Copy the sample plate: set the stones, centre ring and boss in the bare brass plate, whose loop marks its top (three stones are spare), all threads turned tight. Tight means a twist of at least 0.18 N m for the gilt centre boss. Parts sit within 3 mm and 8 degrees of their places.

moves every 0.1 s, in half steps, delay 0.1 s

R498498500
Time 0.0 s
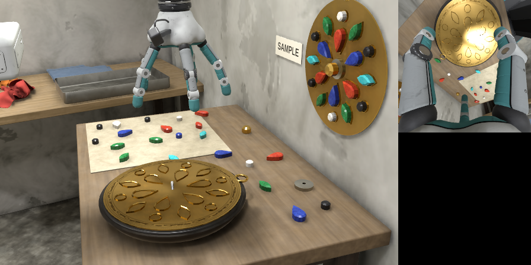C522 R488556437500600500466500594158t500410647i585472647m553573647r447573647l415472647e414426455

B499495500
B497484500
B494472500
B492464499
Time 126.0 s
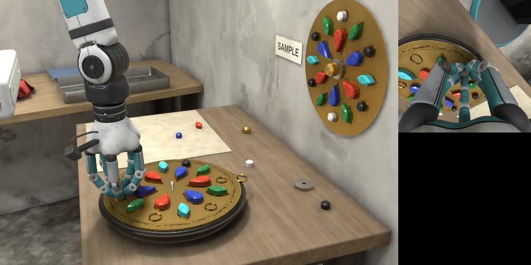C522 R457602424500600500492500600014t500485647i514495647m509513647r491512647l486495646e422444434

hold
hold
R500500500m496493497l507503497
hold
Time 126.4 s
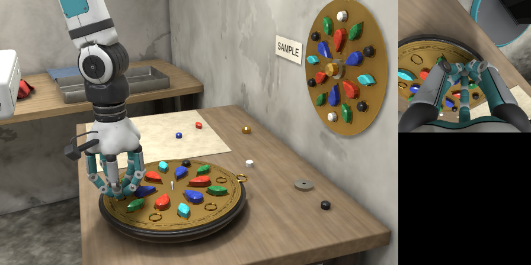C522 R457602424500600500492500600014t500485647i514495647m509513647r491512647l486495646e422444434

R500502500500504500500
R498504500500506500500
R498506498
R498506498t500503499i496501498m498497498r502497498l504501498
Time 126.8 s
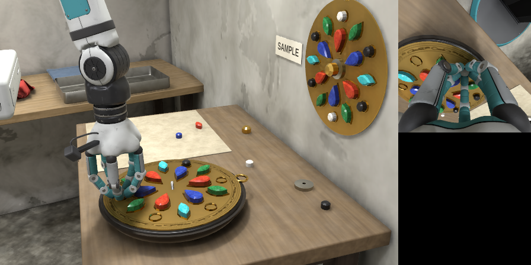C522 R457603425500600500495500600014t500485647i514495647m509513647r491512647l485496647e423444434

Rt500501500i499500500m500499500r500499500l501500500
R498502500t500499500i501500500m500501500r500501500l499500500
Rm501501500r500501500
Rt500499499i501500499r499501499l499500499
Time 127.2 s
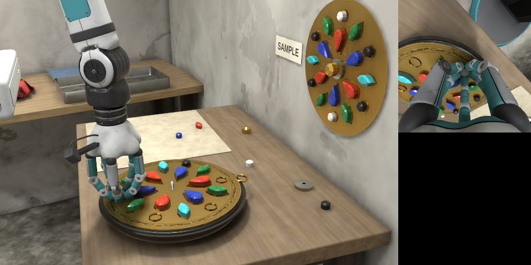C522 R457603424500600500495500600017t500484647i516495647m510514648r490513647l484495647e423445433

Rt500499500i501500500m501501500l499500500
Rt500495500i505498500m503504500r497504500l495498500
Rt500495500i505498500m504506499r497504500l495498500
Rm504506499
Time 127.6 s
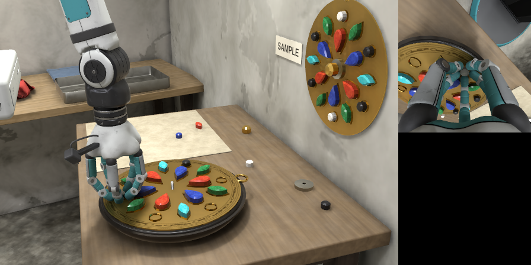C522 R457604424500600500495500600022t500481647i518494647m511516647r489516647l482494647e424445433

Rm501502500
Rt500499500
R498498502m499499500
Rm499499500
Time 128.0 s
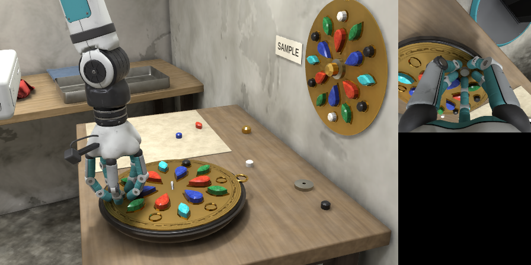C522 R457604424500600500495500600029t500478647i521493647m514519647r487518647l479493647e424445433

hold
R498498498
R498488498
R500474504
R506464522500502500500
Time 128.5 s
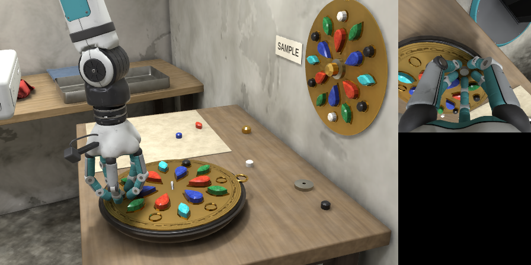C522 R457603425500600500495500600028t500478647i521493647m513518647r487518647l479493647e423444434

R511460546
R518466578500502500500
R524474605
R519484618502504500500
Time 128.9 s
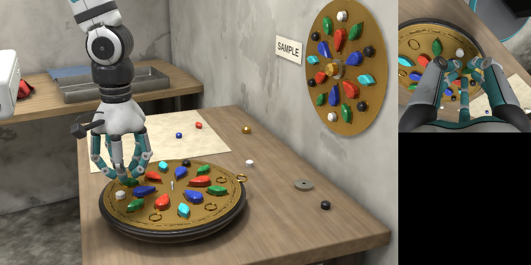C522 R460595435500600499496501600028t500478647i521493647m513518647r487518647l479493647e416440441

R515492622
R505498624502504500500
R499502624
R491504622502504500500
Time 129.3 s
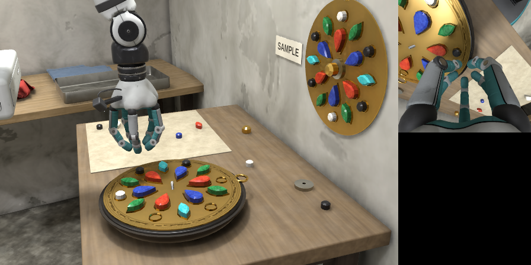C522 R463593459500600499499501600028t500478647i521493647m513518647r487518647l479493647e416440453

R481506622
R471508619504504500500
R465512617
R455514613502504500500
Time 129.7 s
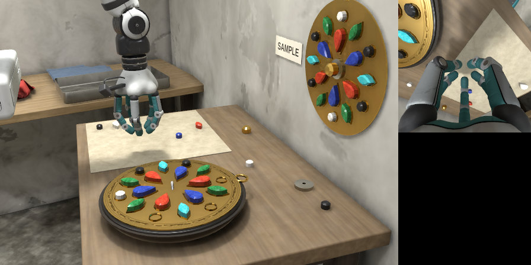C522 R460594486500600498501502600028t500478647i521493647m513518647r487518647l479493647e415442466

R447514611
R440514607504504502500
R434516601
R428520596502504500500
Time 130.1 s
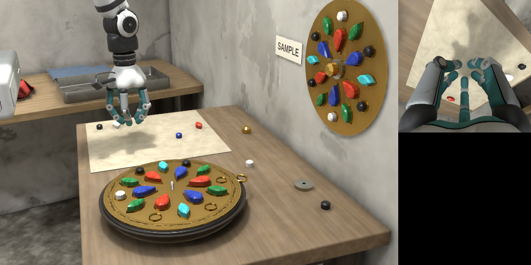C522 R448597515500600499504501600028t500478647i521493647m513518647r487518647l479493647e412446480

R422522592
R418522584504502500500
R420524574504504502500
R431524560502504502500
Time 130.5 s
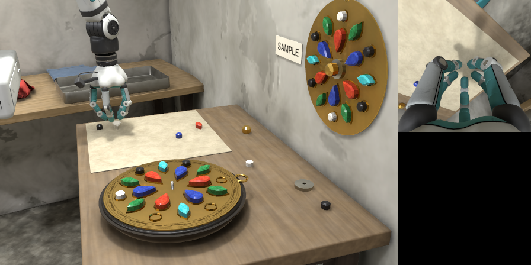C522 R431602535501600499506501600028t500478647i521493647m513518647r487518647l479493647e405450493

R447524545
R465520525
R482514510502502500500
R494506502
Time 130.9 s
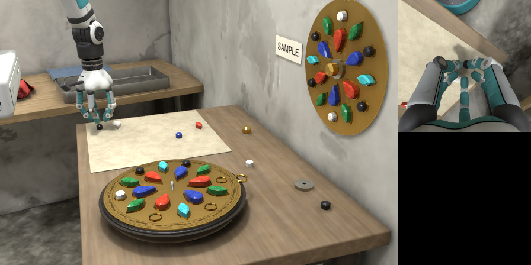C522 R418607546500600499508501600028t500478647i521493647m513518647r487518647l479493647e400455501

hold
hold
hold
hold
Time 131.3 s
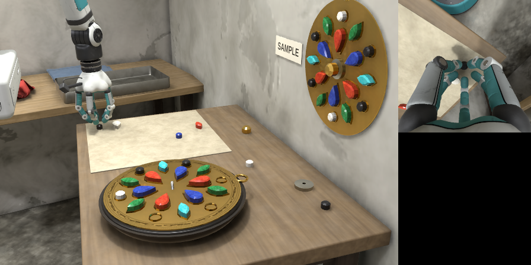C522 R418608546500600500509500600028t500478647i521493647m513518647r487518647l479493647e400455502

hold
R500498496
hold
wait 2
R498510498500492500500
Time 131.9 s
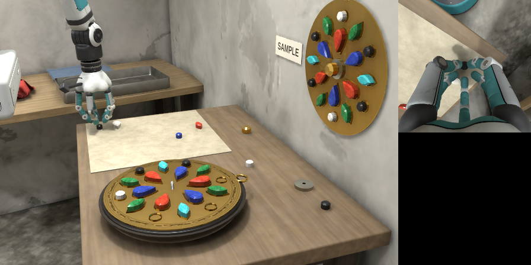C522 R418608546500600500509500600028t500478647i521493647m513518647r487518647l479493647e400455502

R498524496500484500500
R500524496
R500518498t500502500i498501500m499498500r501499500l502501500
Rt500505500i495502500m497496500r503496500l505502500
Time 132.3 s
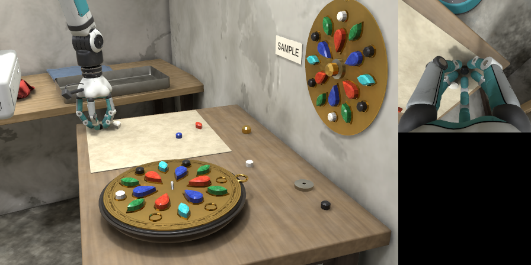C522 R418613546500600500502500600028t500478647i521493647m513518647r487518647l479493647e401458505

R498502498t500505500i495502500m497496500l506502500
Rt500505500i495502500m497495500r503496500l506502500
Rt500505500i494502500m497495500r503496500l506502500
Rt500505500i494502500m497495500r503496500l506502500
